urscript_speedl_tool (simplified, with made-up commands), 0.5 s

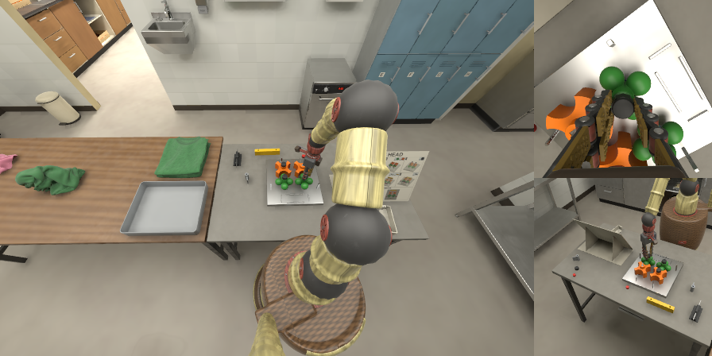R 217 817 554, -1 100 0, -51 0 -86, 29. Base. Camera 1739, 0 84 55, 100 0 0

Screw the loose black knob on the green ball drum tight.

speedl(in_tool([0.000, 0.000, 0.000, 0.00, 0.00, 0.65]), a=5)
rq_move(175)
set_base([0.000, 0.000, 0.000])
